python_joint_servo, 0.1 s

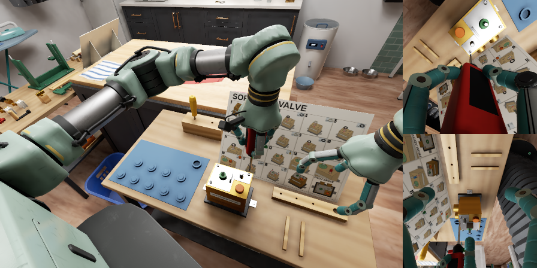R joints 99 41 -93 92 -101 100 32, 516 -176 238, -9 27 -96, -97 20 14, 109, tips 0 -63 147, 55 32 147, -54 31 146. L joints 92 12 -76 90 -137 132 128, 493 3 260, 0 0 -100, -13 99 0, 39, tips 0 29 146, 20 -12 146, -26 -15 146. Torso joints 448. Base. Camera 178 -125 651, 49 49 -72, 64 -76 -8
right.servo_j([1.726, 0.721, -1.624, 1.609, -1.757, 1.753, 0.559])
right.gripper.move(0.109)
right.move_thumb(0.000, -0.063, 0.147)
right.move_index(0.055, 0.032, 0.147)
right.move_middle(-0.054, 0.031, 0.146)
left.servo_j([1.606, 0.204, -1.325, 1.568, -2.382, 2.298, 2.230])
left.gripper.move(0.039)
left.move_thumb(0.000, 0.029, 0.146)
left.move_index(0.020, -0.012, 0.146)
left.move_middle(-0.026, -0.015, 0.146)
torso.move(0.448)
base.move(0.000, 0.000, 0.000)

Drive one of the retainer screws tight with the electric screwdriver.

left.servo_j([1.605, 0.205, -1.326, 1.569, -2.383, 2.297, 2.231])
left.gripper.move(0.024)
left.move_thumb(0.000, 0.006, 0.136)
left.move_index(-0.006, 0.004, 0.129)
left.move_middle(0.000, 0.004, 0.130)
